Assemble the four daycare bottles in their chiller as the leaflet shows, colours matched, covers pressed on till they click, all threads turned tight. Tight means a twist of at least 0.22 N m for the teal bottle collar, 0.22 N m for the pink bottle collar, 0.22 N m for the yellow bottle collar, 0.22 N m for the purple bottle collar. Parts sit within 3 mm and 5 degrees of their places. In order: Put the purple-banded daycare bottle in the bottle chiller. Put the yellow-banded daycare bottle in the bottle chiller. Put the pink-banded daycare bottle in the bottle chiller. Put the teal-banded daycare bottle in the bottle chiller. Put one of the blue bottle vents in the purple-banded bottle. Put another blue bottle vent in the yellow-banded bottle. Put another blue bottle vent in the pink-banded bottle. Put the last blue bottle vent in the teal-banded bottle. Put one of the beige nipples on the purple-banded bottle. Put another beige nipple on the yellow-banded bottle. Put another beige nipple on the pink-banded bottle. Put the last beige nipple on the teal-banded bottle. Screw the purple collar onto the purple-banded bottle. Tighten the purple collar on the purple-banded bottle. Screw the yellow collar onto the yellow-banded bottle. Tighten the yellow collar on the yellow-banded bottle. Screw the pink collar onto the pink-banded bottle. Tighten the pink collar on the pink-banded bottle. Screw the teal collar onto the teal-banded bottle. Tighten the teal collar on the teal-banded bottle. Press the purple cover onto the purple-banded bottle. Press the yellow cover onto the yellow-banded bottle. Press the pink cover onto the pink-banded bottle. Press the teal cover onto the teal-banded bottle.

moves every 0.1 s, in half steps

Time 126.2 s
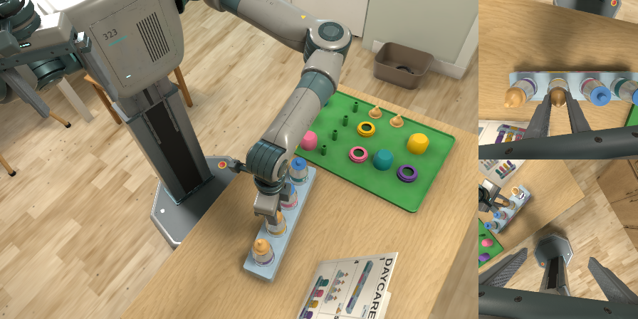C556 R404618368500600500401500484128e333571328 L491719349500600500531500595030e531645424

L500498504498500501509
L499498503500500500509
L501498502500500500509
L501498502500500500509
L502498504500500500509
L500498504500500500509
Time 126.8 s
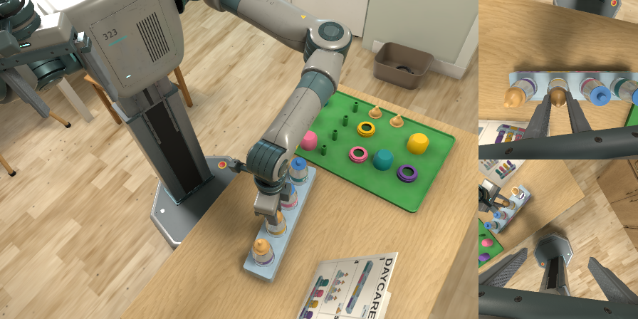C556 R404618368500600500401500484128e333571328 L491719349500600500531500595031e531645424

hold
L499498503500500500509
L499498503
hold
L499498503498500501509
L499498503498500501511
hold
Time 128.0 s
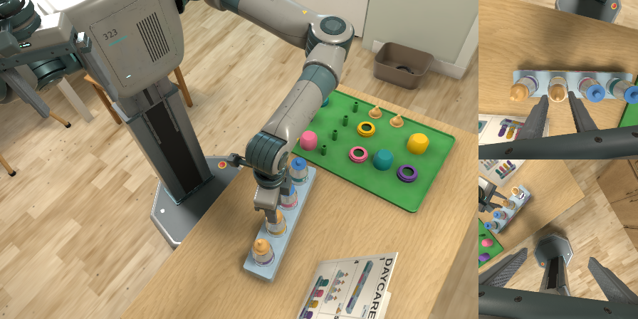C556 R404618368500600500401500484128e333571328 L491711350500600500528500596042e532642425

L529390539500474500500
L553418562500470500500e547456554
L575462587500468500500e563476585
L589498600500468500500
L594524609500468500500
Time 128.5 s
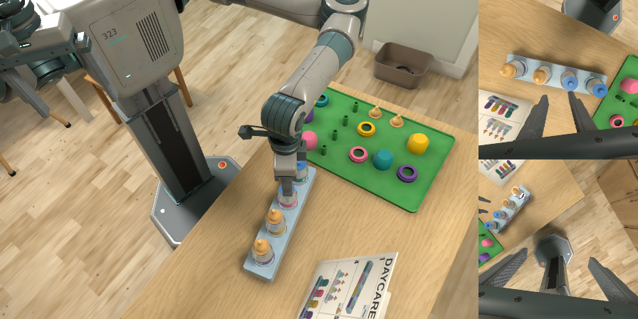C556 R404618369500600500401500484128e333571328 L503700363500600499508501600042e542634436

L594534611503470501500
L594538611503470501500
L596538610502468499500
L597538612500468500500
L597536612500468500500
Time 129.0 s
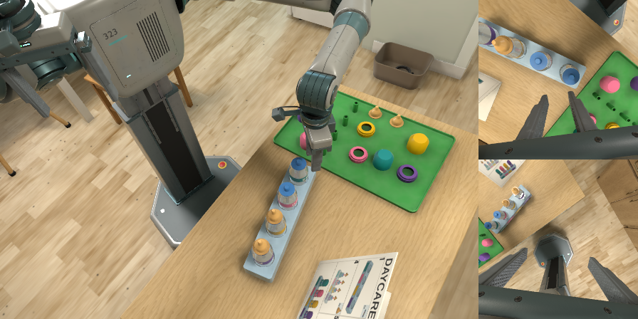C556 R404617369500600500401500484128e333571328 L522707384500600499487501599042e552638461

L595538613500470500500e529510627
L596538610500470500500e521504622
L596538610502470499500
L594538611502468499500
L594538611502468499500
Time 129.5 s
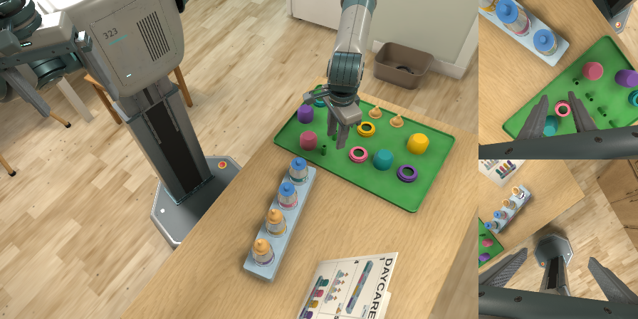C556 R404617369500600500401500484128e333571328 L541715405500600500466500594042e557640486

L594538611500468500500
L596536610500468500500
L596536610500470500500
L596536610500470500500
L594536611500470500500
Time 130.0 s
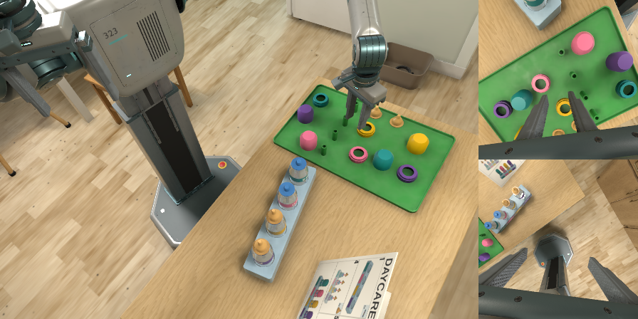C556 R404617369500600500401500484128e333571328 L560723426499600500447500585042e556641509

L594536611501468497500e485492583
L594536609501468497500e485490574
L593538607501468497500e484490565
L591538604500470500500
L575540587500476500500
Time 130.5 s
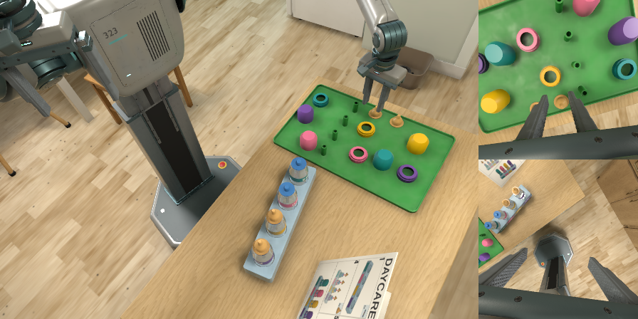C556 R404617369500600500401500484128e333571328 L578730447499600500431500572042e552639524

L555540566
L531530538501492497500
hold
hold
hold
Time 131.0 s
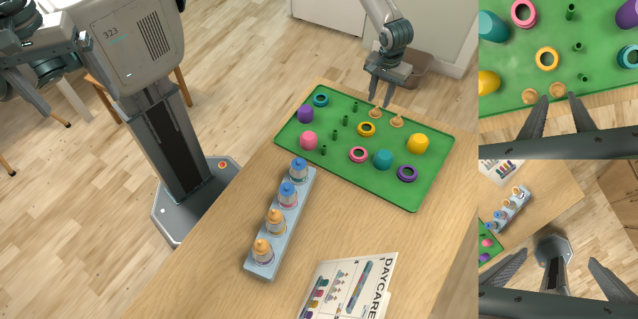C556 R405617369500600500401500484128e333571328 L584735454500600500427500568042e551640527

hold
hold
L498498501
hold
L497498499
L496498497
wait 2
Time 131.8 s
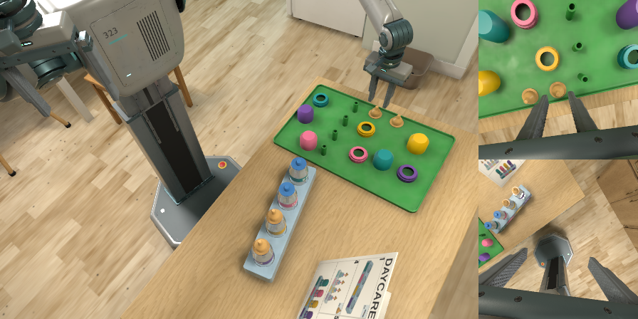C556 R405617369500600500401500484128e333571328 L584736453500600500427500568042e551640527

hold
L497516499
L497534499
L497554499
L496562500
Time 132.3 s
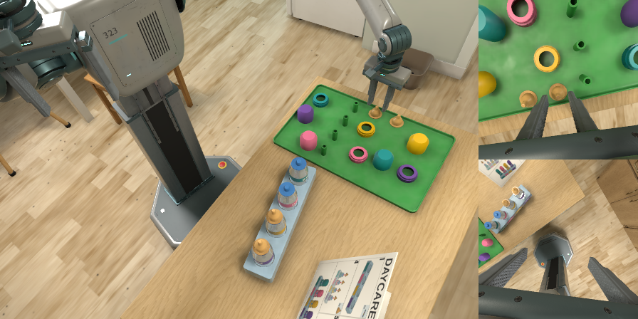C556 R404617369500600500401500484128e333571328 L584741453500600500427500568042e551642526

L497556499
L496544502
L498526501
hold
hold
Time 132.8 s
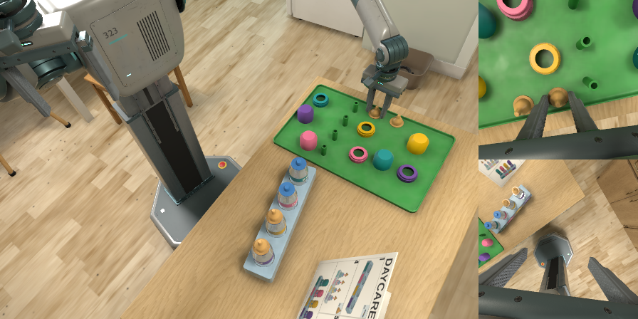C556 R405617369500600500401500484128e333571328 L584749453500600500427500568042e551645524

L498498501500500500497
L498496501500500500496
hold
L497496499500500500497
hold
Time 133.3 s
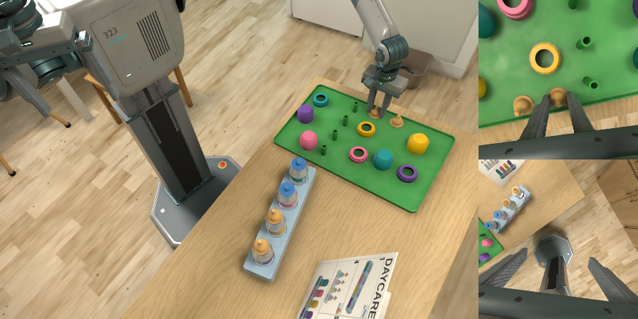C556 R405617369500600500401500484128e333571328 L584748453500600500427500568035e551645524

L497498499500500500497
hold
L498498501499500498497
hold
L496498502500500500497
